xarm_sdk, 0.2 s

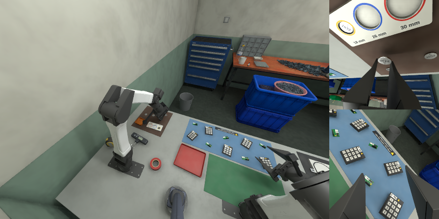R 295 -358 121, 75 46 -47, 66 -53 53, 75. L 425 229 27, 37 -29 -88, 62 78 0, 24. Camera -82 26 647, 68 23 -69, 32 -95 0
right.set_servo_cartesian([295.3, -357.6, 120.9, 131.6, -44.7, 89.6])
right.set_gripper_position(850)
left.set_servo_cartesian([424.6, 229.0, 27.4, 179.7, 28.2, 141.4])
left.set_gripper_position(267)

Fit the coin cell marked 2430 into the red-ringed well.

left.set_servo_cartesian([402.7, 253.1, 57.3, 177.6, 31.3, 143.9])
left.set_gripper_position(249)
